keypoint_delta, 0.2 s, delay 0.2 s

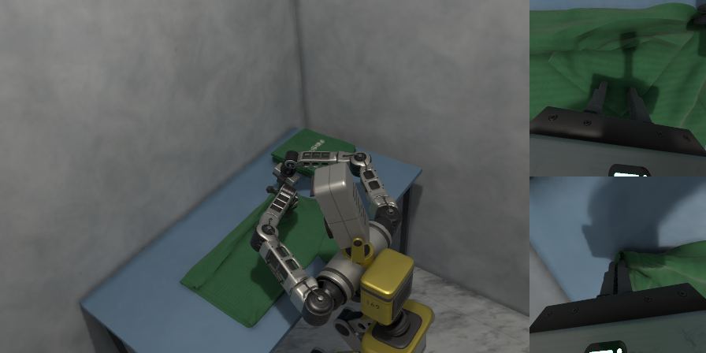R -97 1376 1665, -30 92 25, 71 39 -58, 3. L -107 1385 1479, -23 91 34, 84 0 55, 36. Base. Camera 1404, -8 61 79, 99 13 0

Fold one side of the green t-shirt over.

R500500500503502498497499503 L500501500493500496507500504 B500500500
